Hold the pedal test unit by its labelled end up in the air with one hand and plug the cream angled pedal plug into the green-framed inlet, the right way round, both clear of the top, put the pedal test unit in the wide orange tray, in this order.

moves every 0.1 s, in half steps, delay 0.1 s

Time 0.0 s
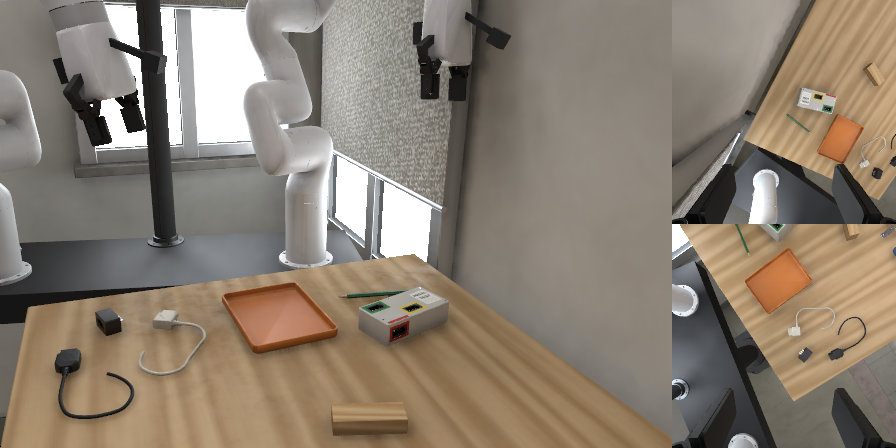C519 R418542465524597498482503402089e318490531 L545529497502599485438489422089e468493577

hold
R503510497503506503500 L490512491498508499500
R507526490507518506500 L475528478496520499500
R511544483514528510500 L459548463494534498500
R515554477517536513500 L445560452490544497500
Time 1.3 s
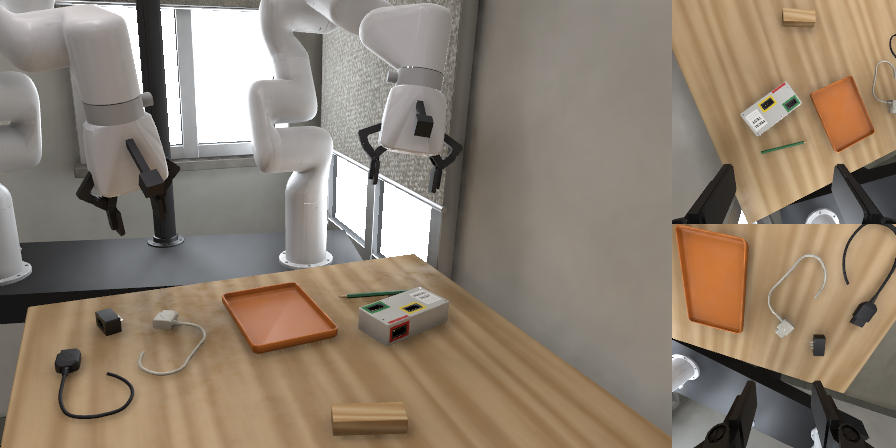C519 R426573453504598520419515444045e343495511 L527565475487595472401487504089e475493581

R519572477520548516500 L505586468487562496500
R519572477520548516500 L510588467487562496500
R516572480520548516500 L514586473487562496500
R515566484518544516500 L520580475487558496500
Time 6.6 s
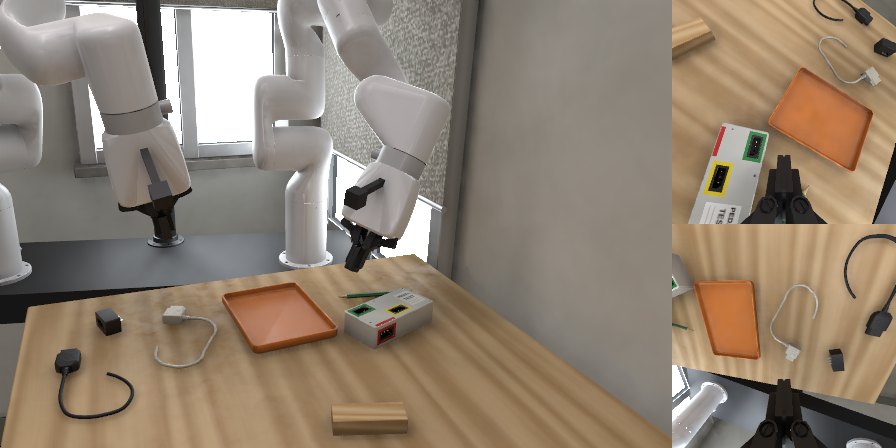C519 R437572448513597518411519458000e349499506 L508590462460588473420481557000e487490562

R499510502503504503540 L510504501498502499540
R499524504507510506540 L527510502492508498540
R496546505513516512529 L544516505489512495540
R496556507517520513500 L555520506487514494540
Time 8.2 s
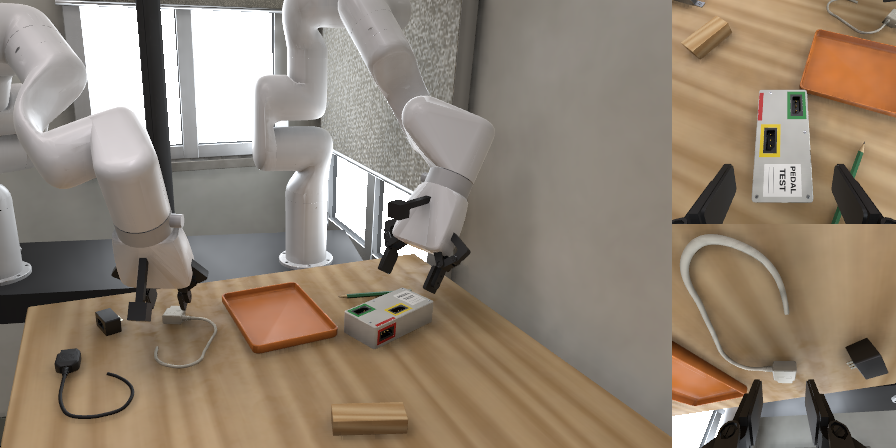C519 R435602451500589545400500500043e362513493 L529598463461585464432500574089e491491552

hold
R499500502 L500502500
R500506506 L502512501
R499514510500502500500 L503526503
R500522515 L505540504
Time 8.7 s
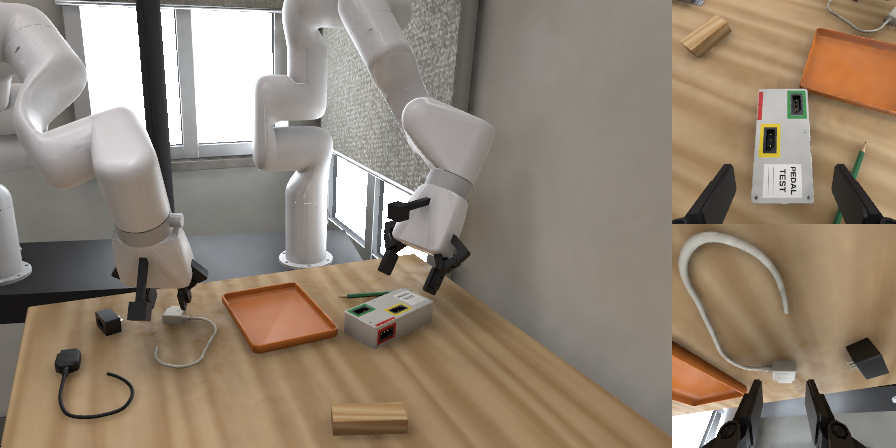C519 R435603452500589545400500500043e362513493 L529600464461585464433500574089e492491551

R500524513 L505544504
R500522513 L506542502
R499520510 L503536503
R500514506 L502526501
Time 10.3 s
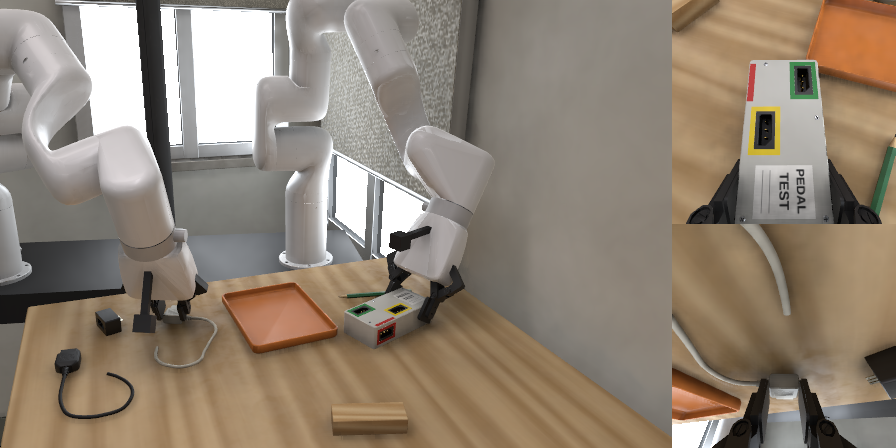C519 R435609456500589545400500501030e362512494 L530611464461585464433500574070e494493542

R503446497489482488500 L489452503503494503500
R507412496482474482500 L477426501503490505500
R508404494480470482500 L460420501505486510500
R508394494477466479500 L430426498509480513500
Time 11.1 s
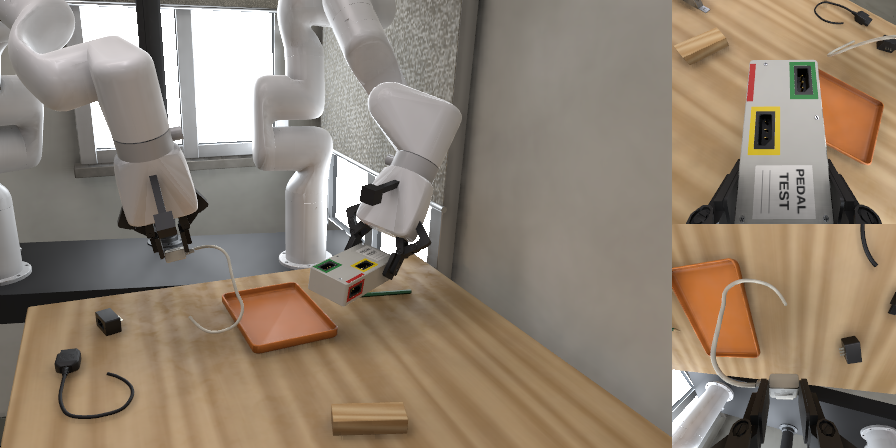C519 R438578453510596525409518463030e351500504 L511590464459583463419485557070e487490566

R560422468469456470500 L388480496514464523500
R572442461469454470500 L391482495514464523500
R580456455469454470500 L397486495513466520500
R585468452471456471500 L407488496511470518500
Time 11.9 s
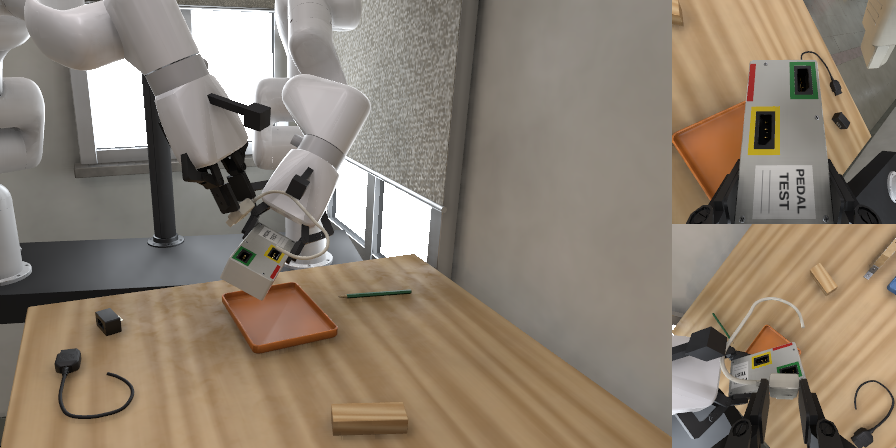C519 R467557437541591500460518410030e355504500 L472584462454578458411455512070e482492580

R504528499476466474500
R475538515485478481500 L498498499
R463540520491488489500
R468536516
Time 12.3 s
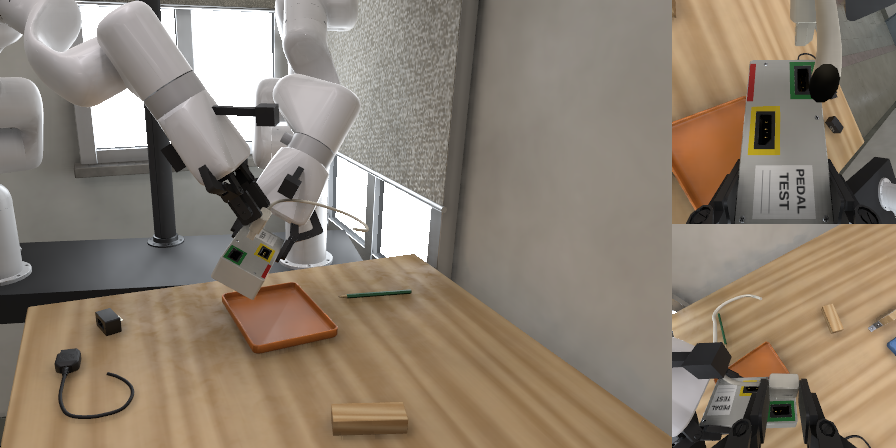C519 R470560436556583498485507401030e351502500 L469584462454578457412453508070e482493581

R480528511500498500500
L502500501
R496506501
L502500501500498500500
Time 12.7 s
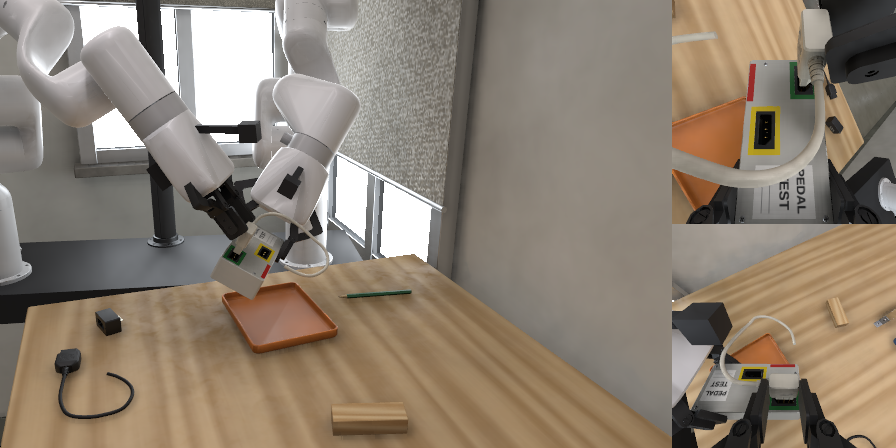C519 R466566438557582498488506401030e348500502 L469584462454578457412453508070e482493581

hold
hold
hold
hold
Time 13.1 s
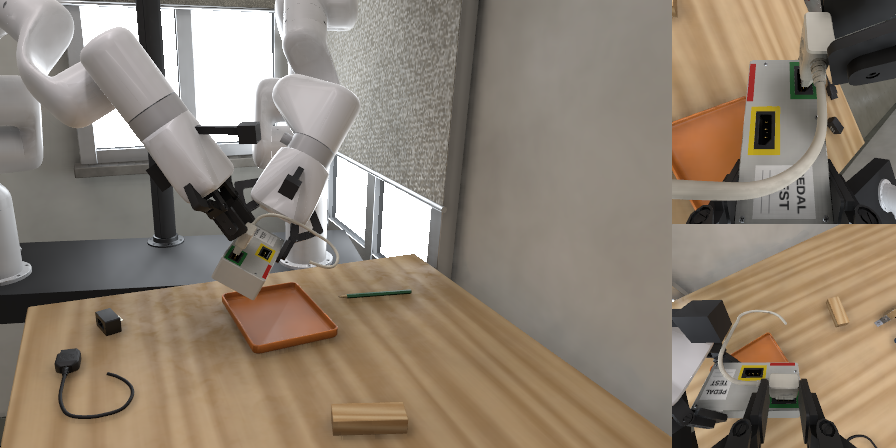C519 R466566438557582498488506401030e348500502 L469584462455578457412453507070e482493581

hold
hold
hold
hold
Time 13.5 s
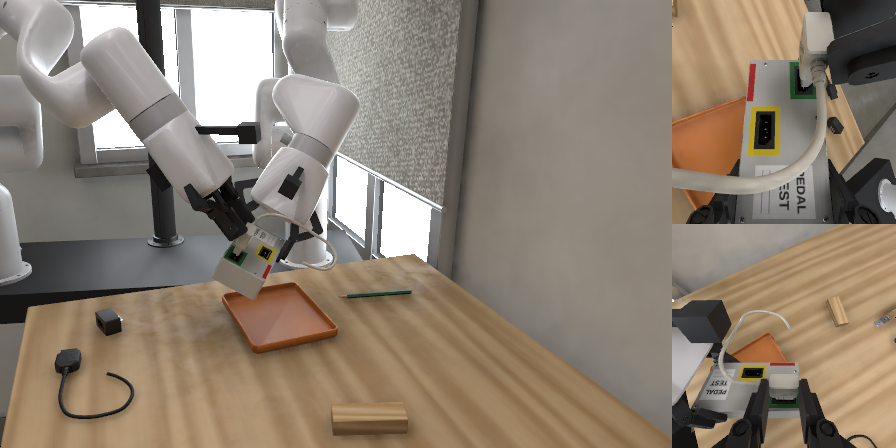C519 R466566438557582498488506401030e348500502 L469584462455578457412453508070e482493581

hold
hold
hold
hold
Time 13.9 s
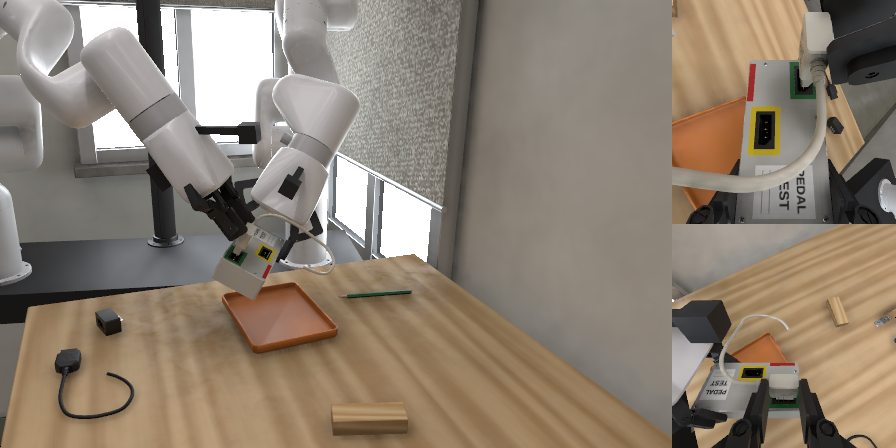C519 R466566438557582498488506401030e348500502 L469584462455578457412453508070e482493581

hold
hold
R498504501501500498500
R496508501501498496500
R496510501
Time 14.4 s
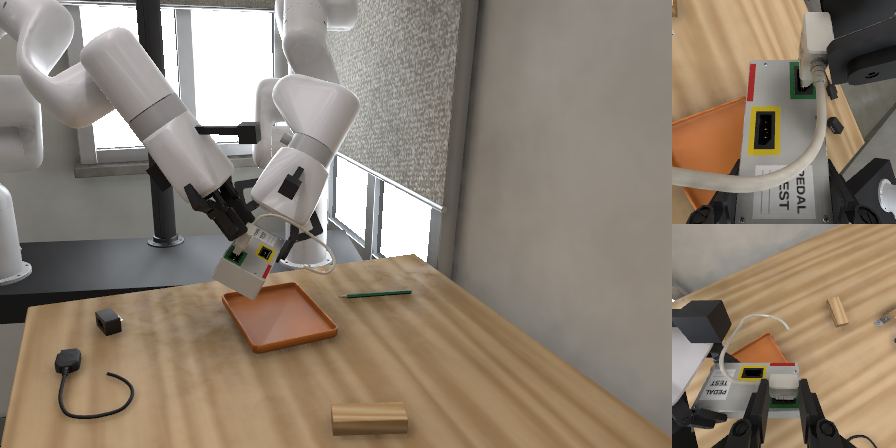C519 R465566439558582498488506401030e348500502 L469584462455578457412453508070e482493581

R498506501
R497506503
R496506501
R494506498
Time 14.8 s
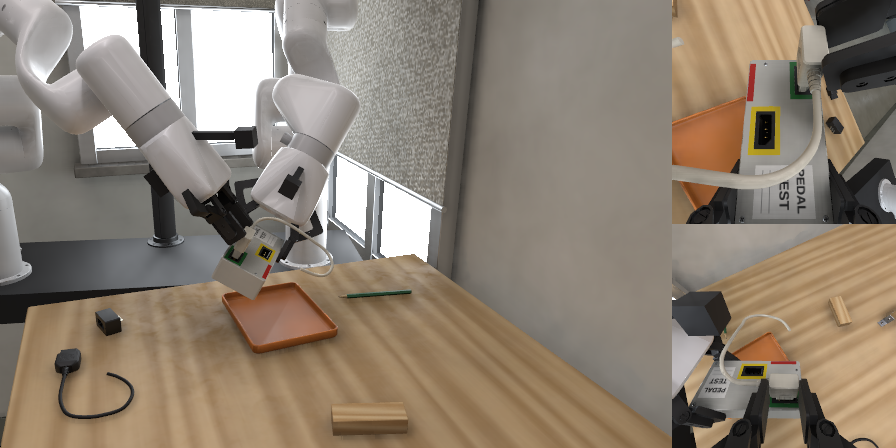C519 R465568439559581499489507401030e347500502 L469584462455578457412453508070e482493581

R496508501
R494512500
R495512503500500500500
R497506503
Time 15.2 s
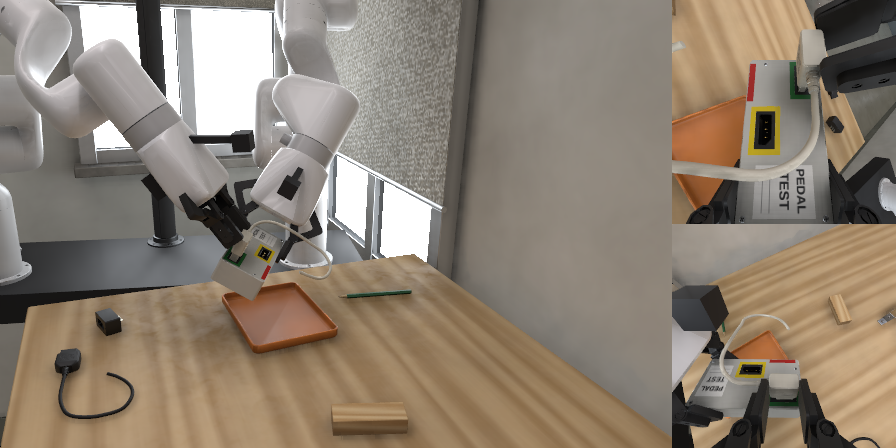C519 R464570439559581499489507401030e347499502 L469584462455578458412453508070e482493581

R498506501
R498506501 L501496498
hold
hold
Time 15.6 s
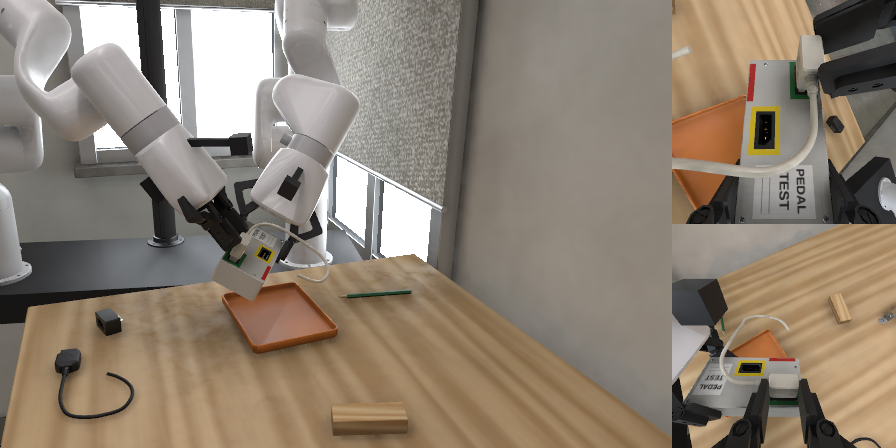C519 R463570439559581499489507401030e347499502 L469584462455579458412453508070e481492580

hold
hold
hold
hold
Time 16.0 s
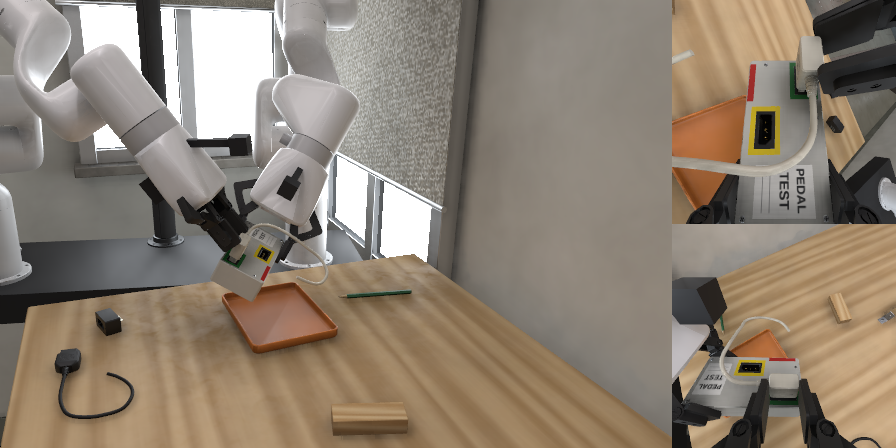C519 R463570439559581499489507401030e347499502 L469584462455579458412453508070e481492580

R499504502500500500515
hold
hold
hold
R500496500504504499540
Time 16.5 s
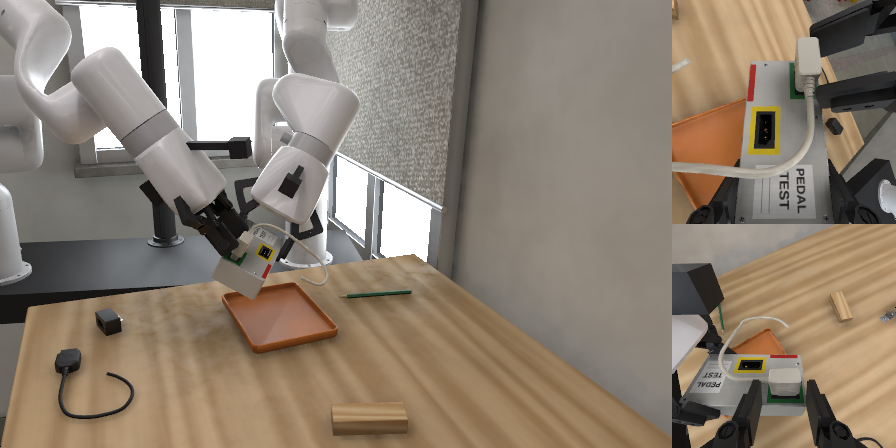C519 R463571439559581499489507401045e347499502 L469583461455578457412453507070e481493581

R493498502514514496540
R489500501528524490536
R487504502540536485500
R491510502551546482500
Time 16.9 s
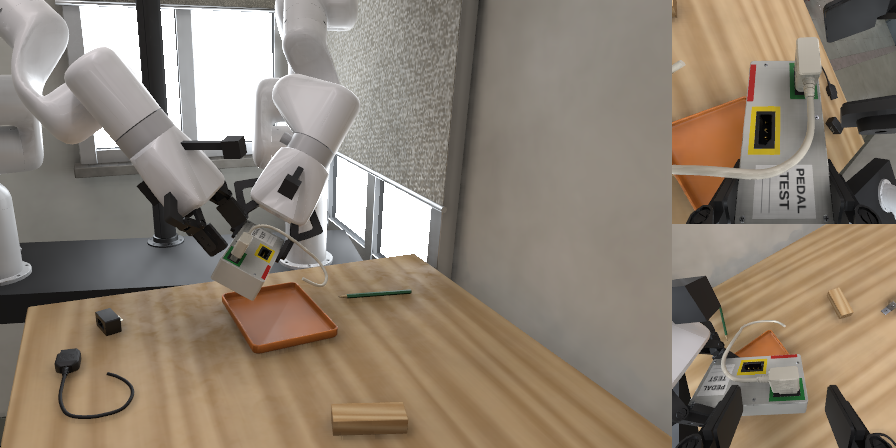C519 R462571439562579501480517403085e346499503 L469584462455578457412453508070e482493581

R494510505556550479500e495496503
R496510501559554478500
R493512502559556478500
R496512501559556478500
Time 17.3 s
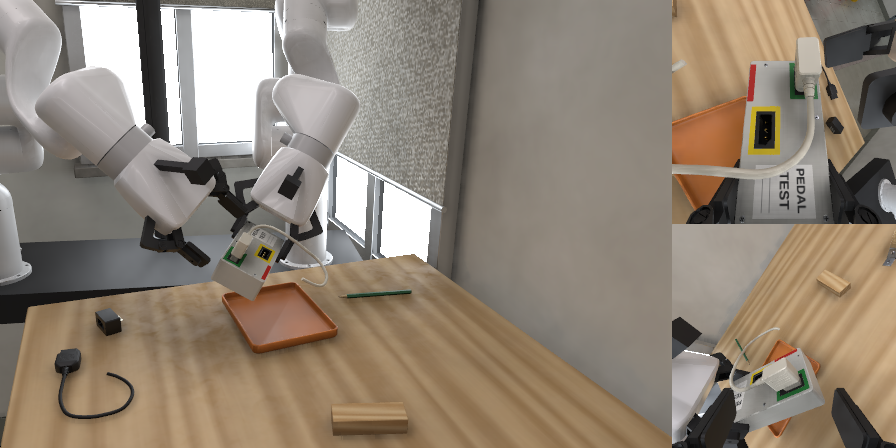C519 R460573440573568506455554429089e344498503 L469584462455578457412453508070e482493581

R494512500559554478500
R496514499559554478500
R500516500559554478500
R508516500552546480500
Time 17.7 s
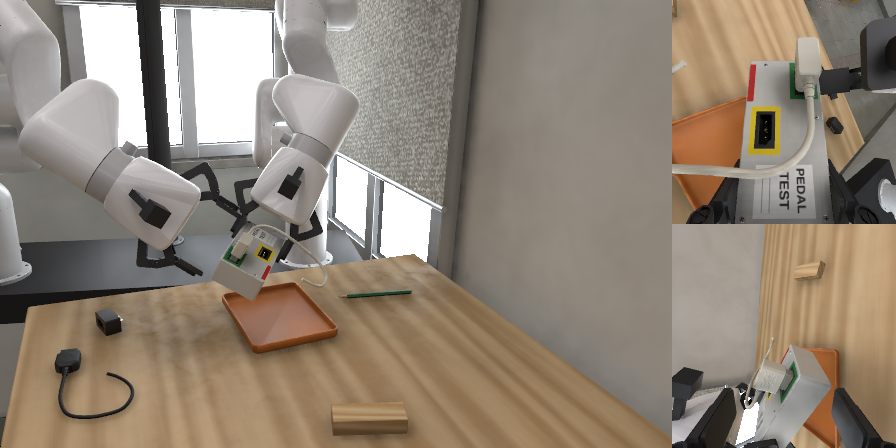C519 R459575440584554500448582478089e343498503 L469584462455578457412453508070e482493581

R517520499533530489500
R525516495512514495500
R525512499502504499500
R516510501500500500465
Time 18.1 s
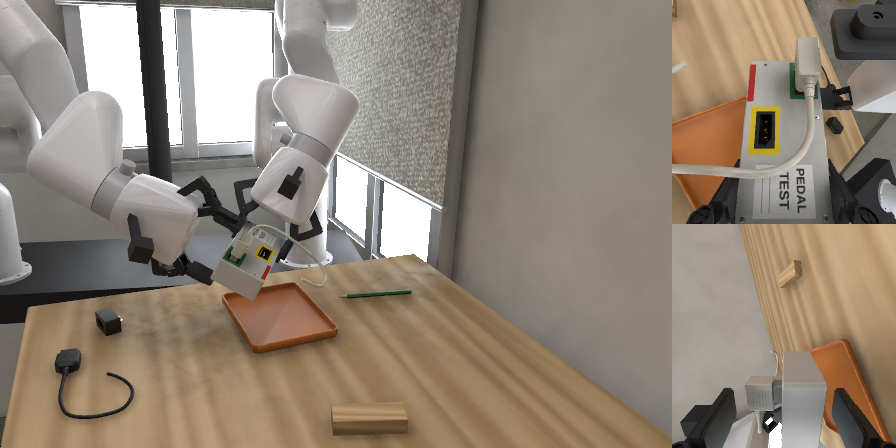C519 R462579439588546492455588512089e345499500 L469584462455578457412453507070e482493581

R507504498
hold
R498502501501500498500
R498502501
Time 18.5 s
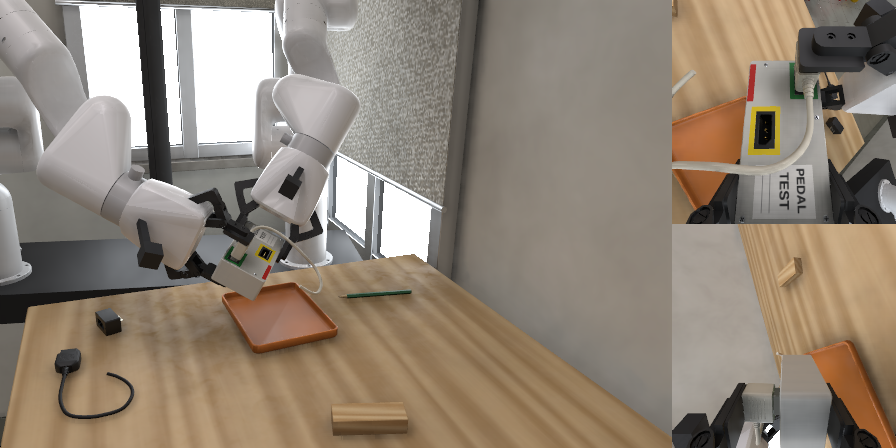C519 R464580439588546492455588512067e346501499 L469584461455578457412453507070e482493581

R499500502499500498500
L500500500498502499500
hold
hold
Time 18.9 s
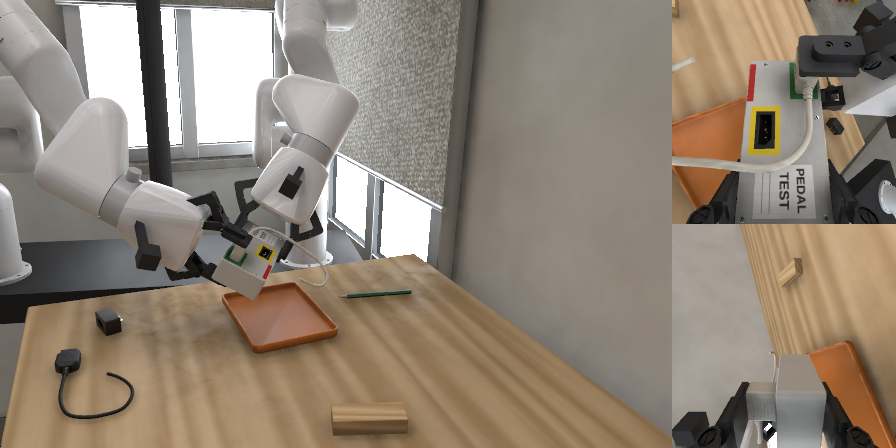C519 R464580439589545492456589512063e346501499 L469584462455578456412453507070e481493581

hold
hold
R499498502500500500526
hold
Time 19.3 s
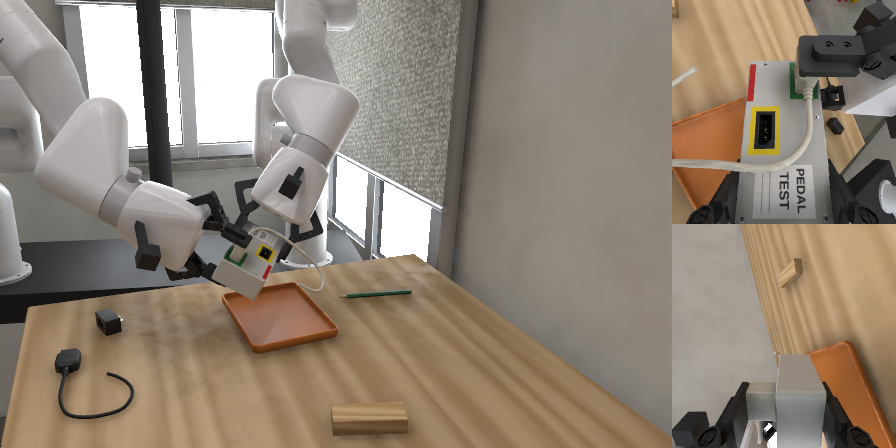C519 R464580439589545492456589512063e346500499 L469584461455578456412453507070e482493581

R498498501
R492498498 L500498500
R473488498
R458478502
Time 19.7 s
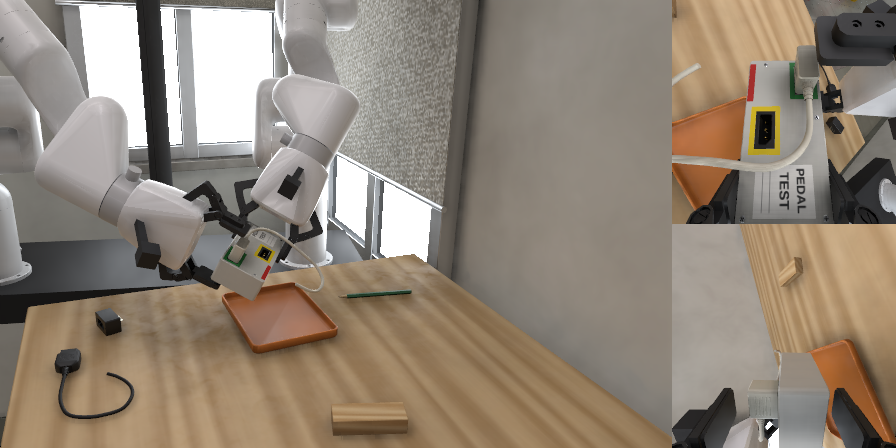C519 R463580440589545492456589512089e345500499 L469584462455578457412453508070e482493581

R464484502 L500498500e525500501
Le549502504
Le563504504
Le565508505
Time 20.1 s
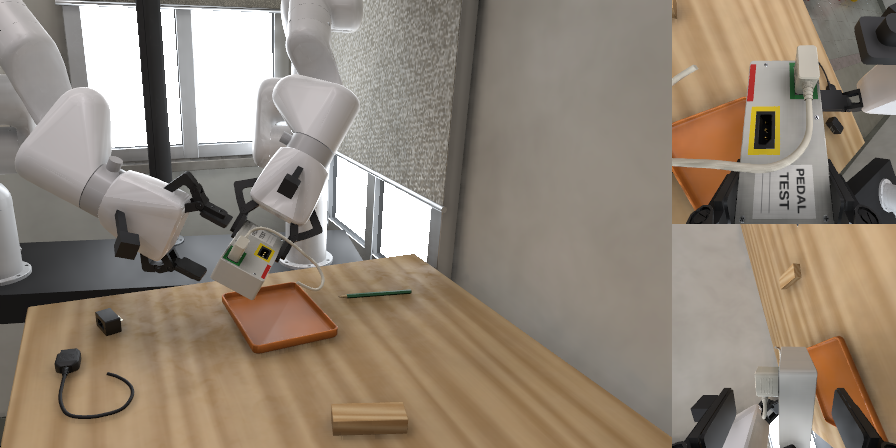C519 R457577440589545492456589512089e342497503 L469584461455578457412453508070e486493581

Le566510503
R500500500 Le566514503
Le566516503
R502500501 L504500499
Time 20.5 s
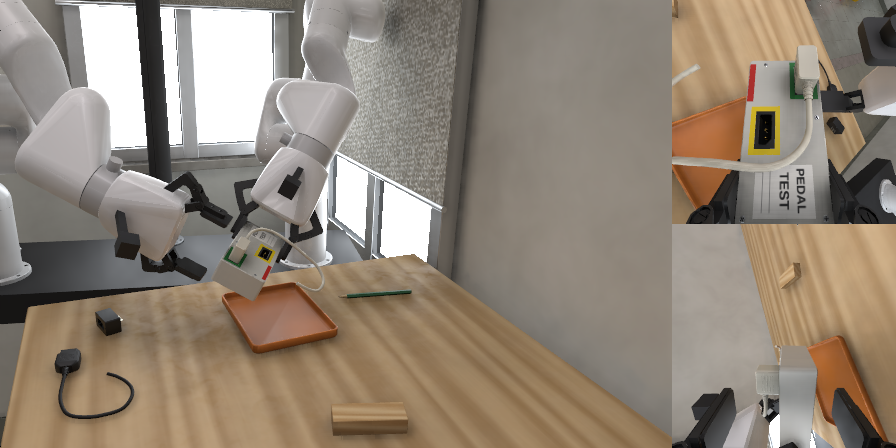C519 R457577440589545492456589512089e342497503 L469584461455578457412453508070e497494581

L504500501500500500500
L502500501
hold
hold
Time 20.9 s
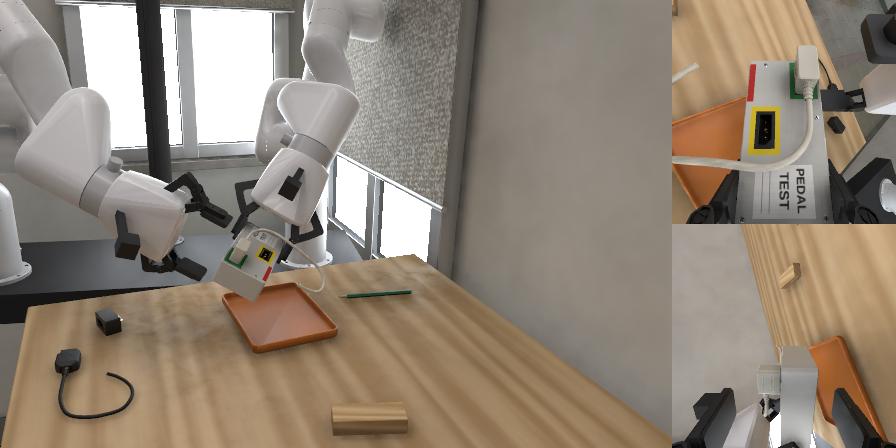C519 R457577440589545492456589512089e342497503 L469584462455579457412454507070e497494581

hold
R479490502 L510498488497510497500
R457478504499500502500 L519498477496520493500
R432466503500500508500 L529500467495532488500
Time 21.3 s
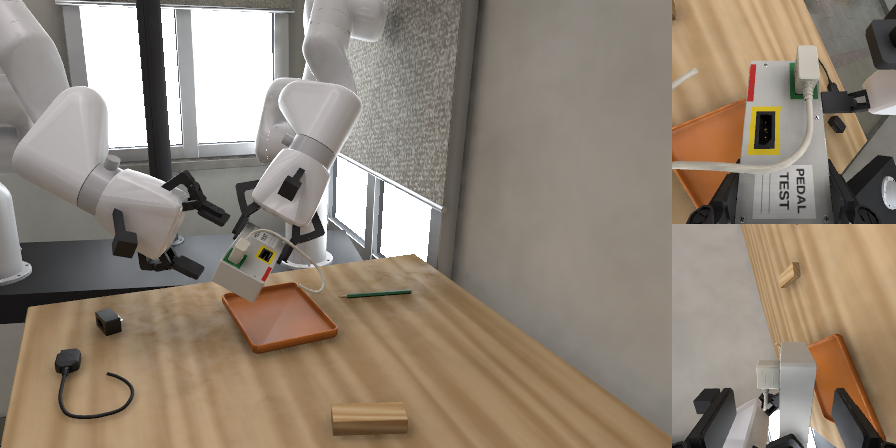C519 R455576441589545492456589512089e341497504 L470584460454579459412455512070e497494580

R425466507503500518500 L534504464494540486500
R421462506502500528500 L537506465490550485500
R425466505503500532500 L540506470488554484500
R433470507505498533500 L538508478486558483500
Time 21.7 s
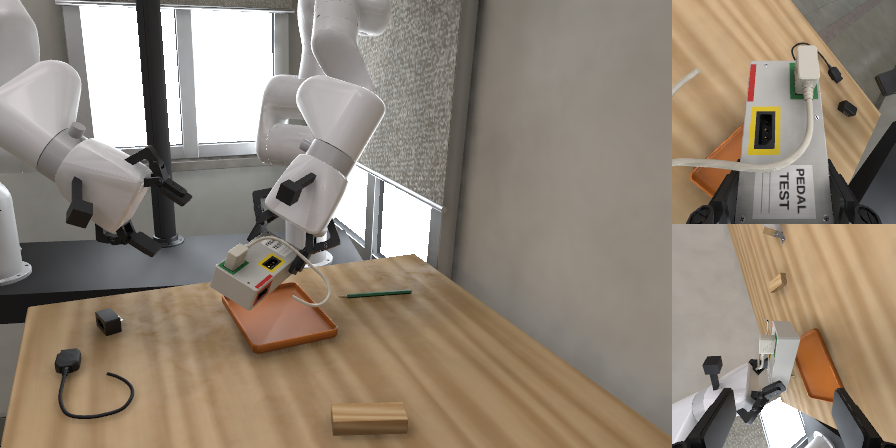C519 R440568442582557492444582512089e333492517 L477585453451582469416465541070e495491568

R438474505503500532500 L536510486486558485500
R449480502502500528500 L529514494484558489500
R463484506502500521500 L527516500484558491500
R479492500 L522516504485560494500
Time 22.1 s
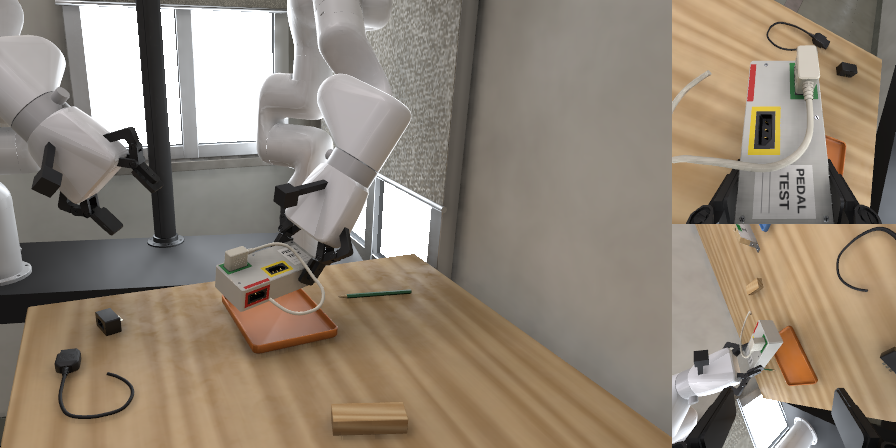C519 R429563443569572493429569514089e328490526 L484588451449584481438479575070e491490556

R492496500 L518518510485560494500
L513522512485560495500
L509524517486560498500
L505526518487560500500
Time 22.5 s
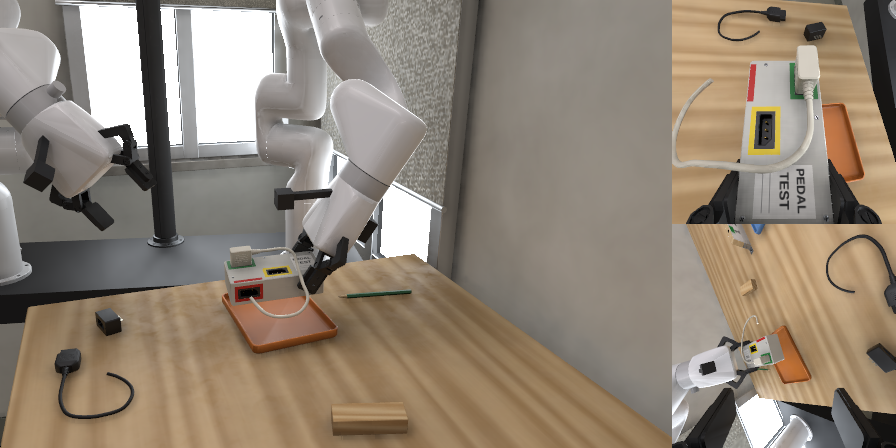C519 R427563443567574493427567515089e327490528 L487592453447585495475490596070e487491546

L504526516489560501500
L496528513491560502500
L495528511493558502500
L498526508495548503500
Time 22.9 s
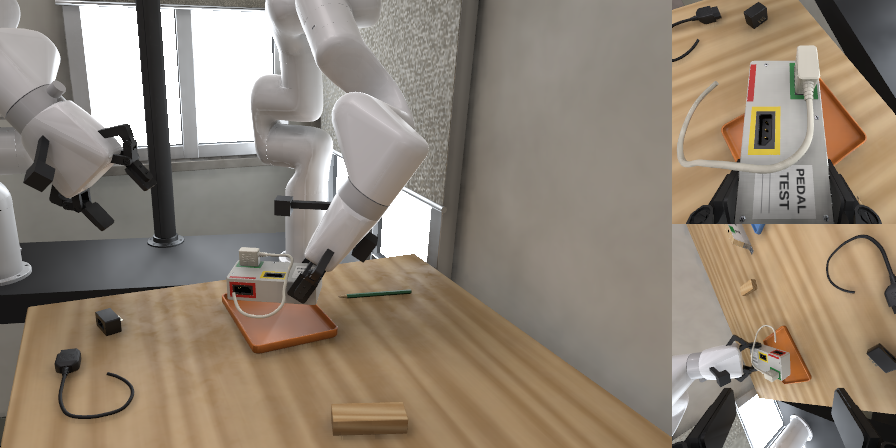C519 R427563443567574493427567515089e327490528 L487597456448585511517498598070e483493537

L495524503497540503500e478520456
L495518503499530502500e481516465
L496512501500520500500
L500504500500510500500
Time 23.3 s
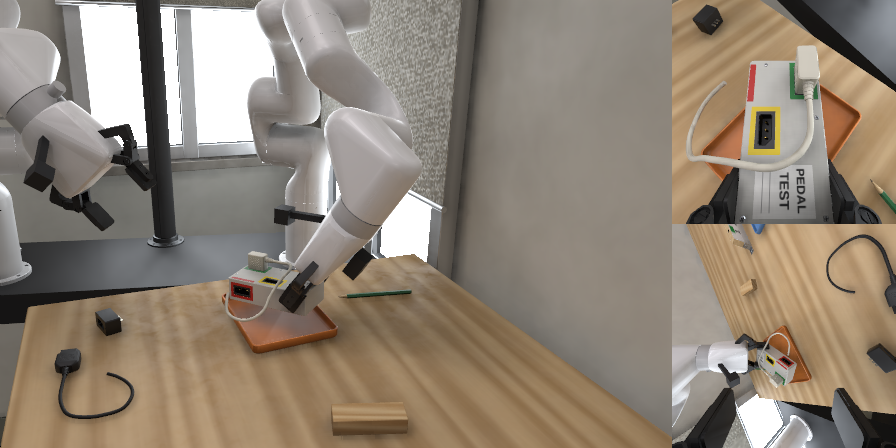C519 R427563443567574493427567515089e327490528 L486602457452585523542500591070e479497528

hold
hold
hold
hold
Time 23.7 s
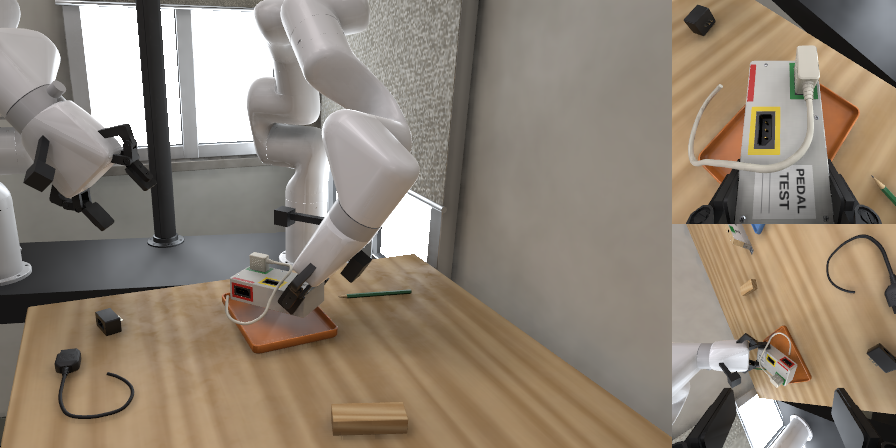C519 R427563443567574493427567515089e327490528 L486602457452585524545500589070e478498527

hold
L497502497502510501500
L494504492502518501500
L491506489502528501500
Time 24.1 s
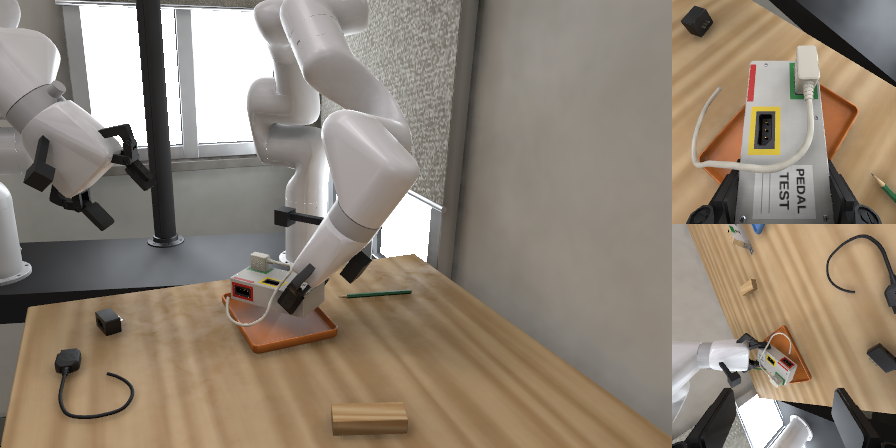C519 R427563443567574493427567514089e327490528 L486603456453584526549500587070e478498526

L493504489502532501500
L491506489502534501500
L488508490502534501500
L490514491502532501500
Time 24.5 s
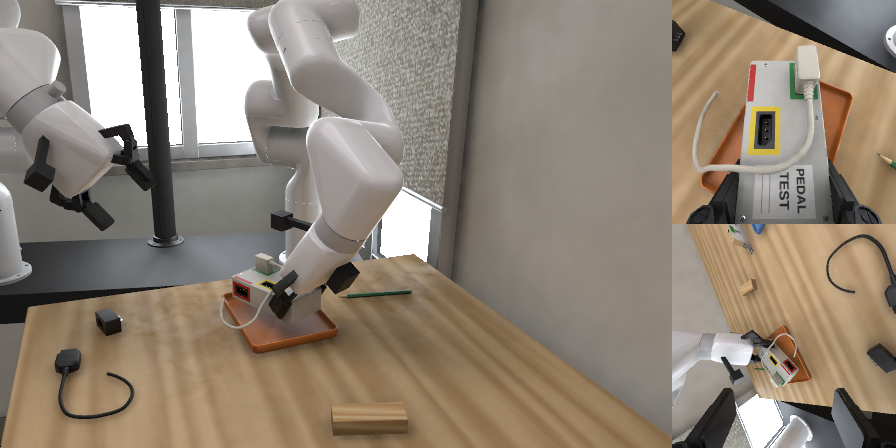C519 R427563443567574493427567514089e327490528 L484604454461584537567499574070e476502520

L492520491500528500500
L495524496502516501500
L499522498
L500518500500500500500
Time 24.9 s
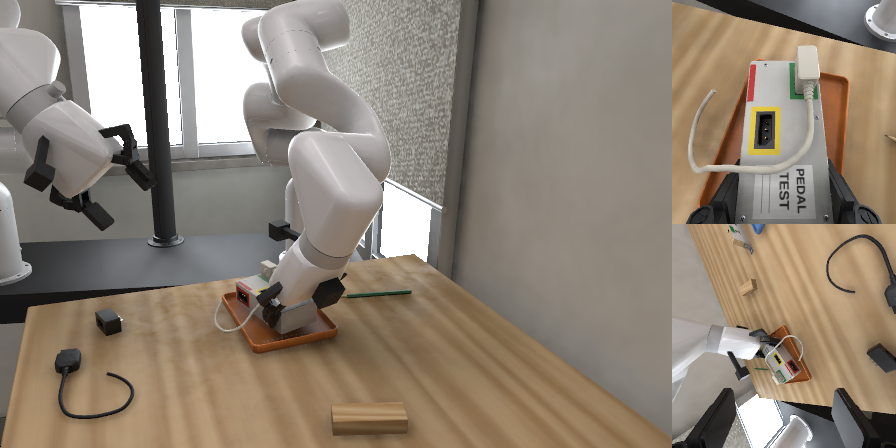C519 R427563443567574493427567514089e327490528 L483608453467584543578498563070e474505516

L498512499
hold
hold
hold
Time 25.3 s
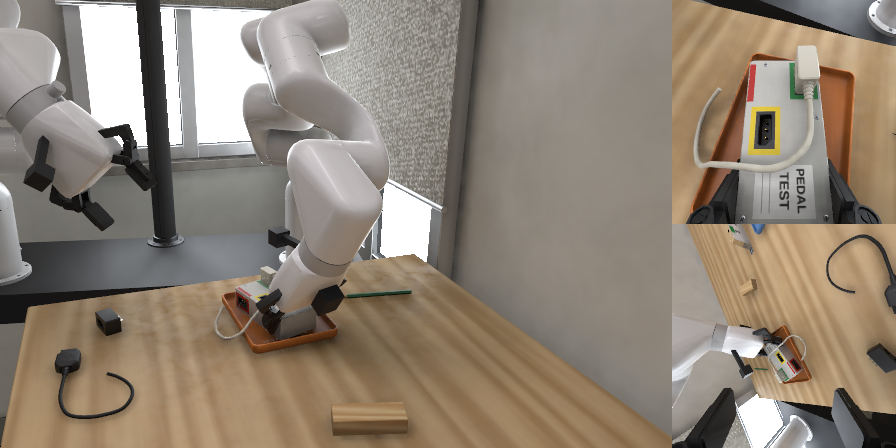C519 R427563443567574493427567515089e327490528 L482610453467584543578499563070e474506514

hold
L501502502500500500513
hold
L500500500
hold
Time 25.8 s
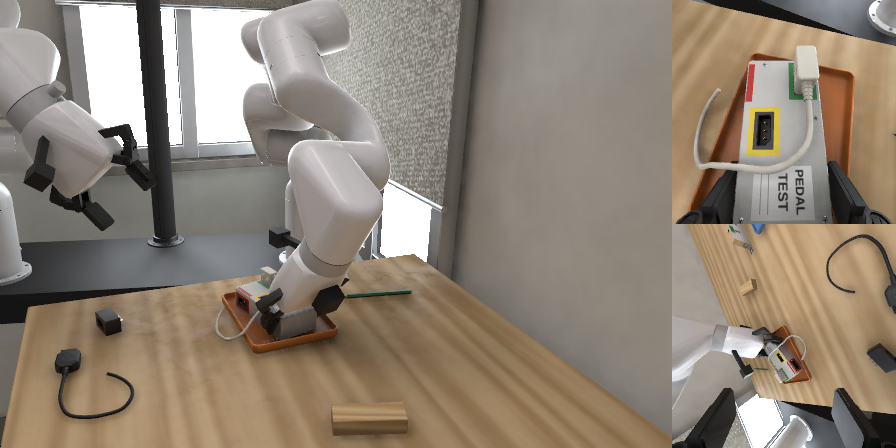C519 R427563443567574493427567514089e327490528 L483610453467584543578499563083e474506515

L501494496
L506482493
L513462485
L518442476e504500499
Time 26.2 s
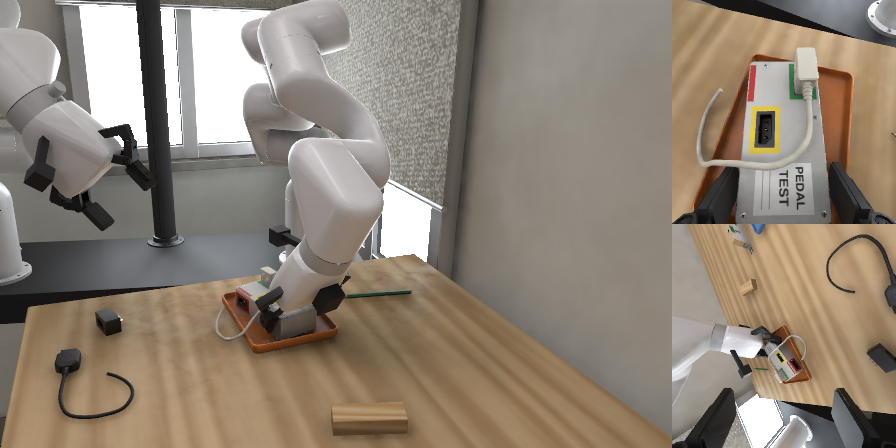C519 R427563443567574493427567514089e327490528 L483609452467584543578499563083e474506515

L521430471500500500506e506502495
L523424471
L522428475
L519440478
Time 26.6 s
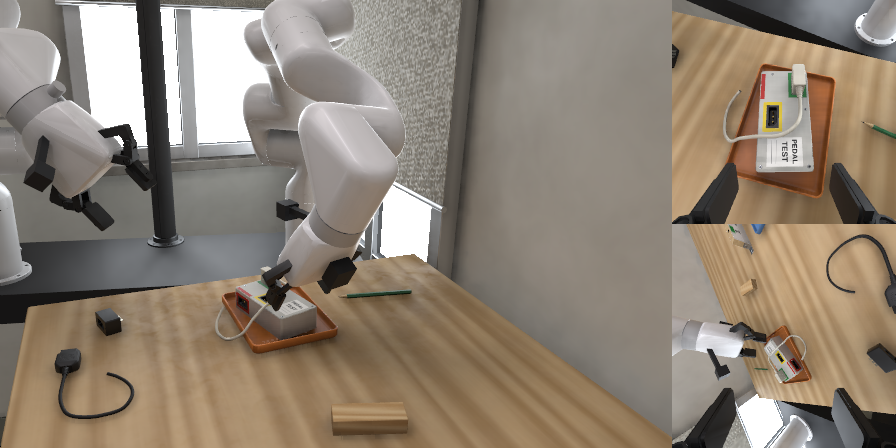C519 R427563443567574493427567514089e327490528 L487596447467584542578499563089e476506515

L509456484
L504478493
hold
hold
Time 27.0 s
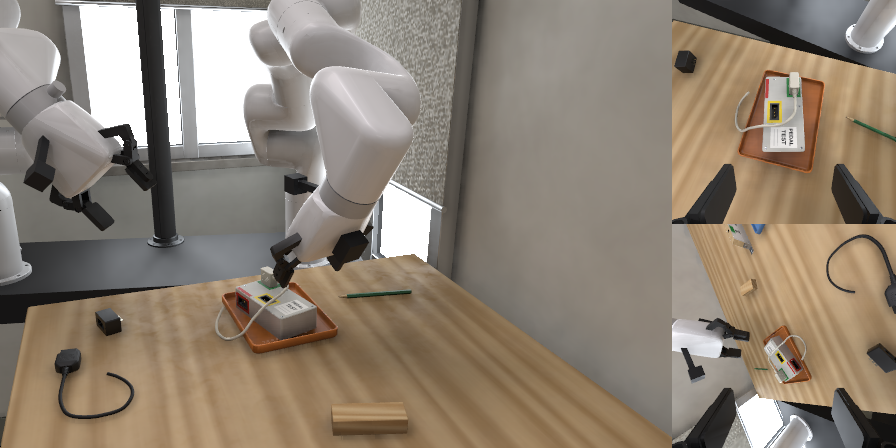C519 R427563443567574493427567514089e327490528 L490586444467584543578499563089e478506514

hold
hold
hold
hold
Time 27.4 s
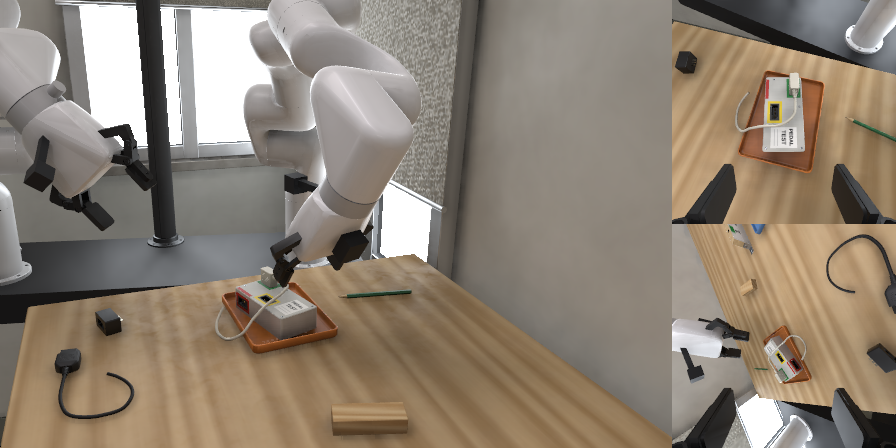C519 R427563443567574493427567514089e327490528 L489586444467584543578499563089e478507513

hold
hold
hold
hold
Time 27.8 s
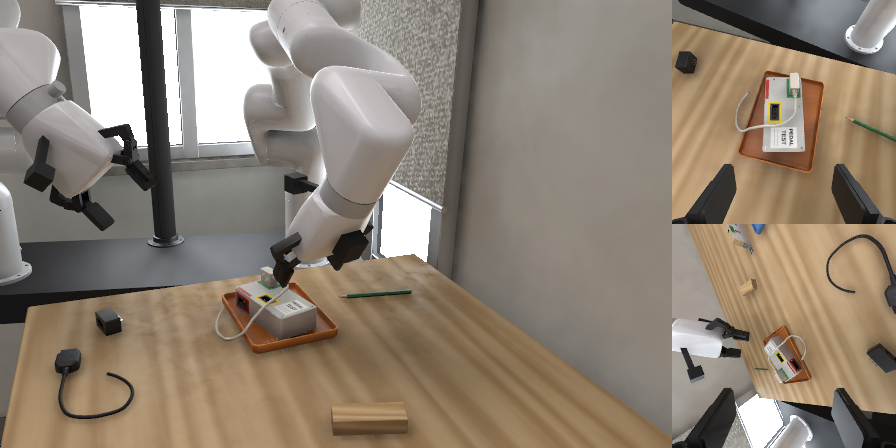C519 R427563443567574493427567514089e327490528 L489586444467584543578499563089e478507513

done
